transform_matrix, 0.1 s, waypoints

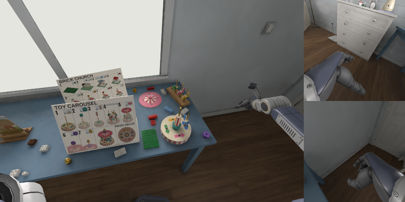R 625 -487 950, 39 31 -86, 62 -79 0, 26, tips 15 18 124, 15 76 125, 7 43 74, -10 41 66, -21 39 59. L 46 438 629, 37 67 -64, 87 -49 0, 96, tips 15 12 123, 21 -106 124, 4 -106 125, -13 -107 122, -28 -104 102. Base. Head 3 45. Camera 113 3 1470, 71 4 -71, 5 -100 0
right matrix: 0.680 0.619 0.393 0.625 0.534 -0.785 0.313 -0.487 0.502 -0.003 -0.865 0.950; gripper: 0.026; thumb: 0.015 0.018 0.124; index: 0.015 0.076 0.125; middle: 0.007 0.043 0.074; ring: -0.010 0.041 0.066; little: -0.021 0.039 0.059
left matrix: 0.315 0.872 0.374 0.046 0.562 -0.489 0.667 0.438 0.764 0.000 -0.645 0.629; gripper: 0.096; thumb: 0.015 0.012 0.123; index: 0.021 -0.106 0.124; middle: 0.004 -0.106 0.125; ring: -0.013 -0.107 0.122; little: -0.028 -0.104 0.102
base: 0.000 0.000 0.000
head: 0.054 0.785

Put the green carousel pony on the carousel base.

right matrix: 0.680 0.617 0.395 0.625 0.534 -0.787 0.310 -0.487 0.502 0.000 -0.865 0.952
left matrix: 0.311 0.873 0.375 0.045 0.563 -0.487 0.667 0.438 0.765 0.003 -0.644 0.629
base: 0.014 -0.069 0.122
